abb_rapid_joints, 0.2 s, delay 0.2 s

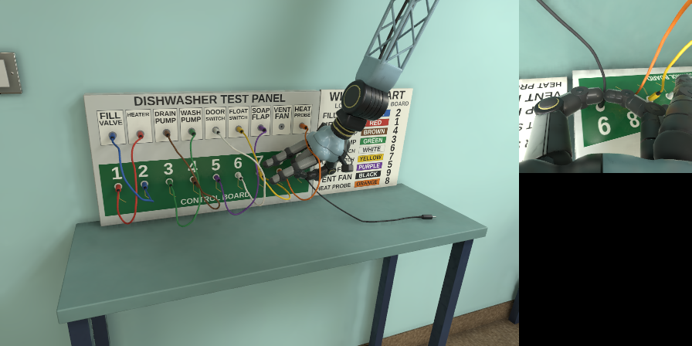R joints 31 58 20 115 -3 -19 -95, 750 -104 96, 53 10 -84, 21 95 24, 0, tips 0 -15 157, 30 118 163, 0 7 159, -30 116 165. Torso joints 705. Camera 118 626 450, 70 -62 -34, -66 -75 3
MoveAbsJ [31.0,57.8,20.3,114.7,-2.6,-18.8,-95.3], vmax, fine, tool0;
g_MoveTo 0.0;
Set_thumb [0.0,-15.0,157.4];
Set_index [30.3,117.9,162.7];
Set_middle [0.0,7.4,158.5];
Set_ring [-30.3,115.6,164.7];
Set_torso [705.0];

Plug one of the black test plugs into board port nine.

MoveAbsJ [31.0,57.4,20.4,114.1,-2.7,-17.7,-95.1], vmax, fine, tool0;
g_MoveTo 0.4;
Set_thumb [0.0,-10.9,155.5];
Set_index [30.3,114.2,164.7];
Set_middle [0.0,1.4,155.7];
Set_ring [-30.3,118.5,161.8];
